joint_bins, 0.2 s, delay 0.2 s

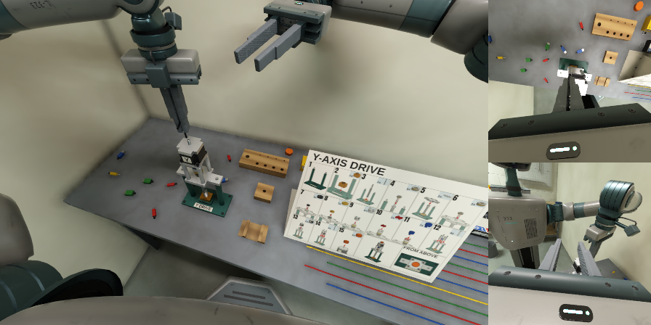R joints 109 17 -102 71 4 93 89, 500 57 1260, -79 55 -26, 57 82 0, 40. L joints 116 48 -92 123 -66 95 -95, 465 218 1107, 0 0 -100, 15 -99 0, 3. Torso joints 677. Base. Head 9 50. Camera 132 13 1397, 63 10 -77, 15 -99 0

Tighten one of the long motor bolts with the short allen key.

128 128 128 128 128 128 128 80 138 128 116 129 130 121 212 1 128 128 128 128 128 128
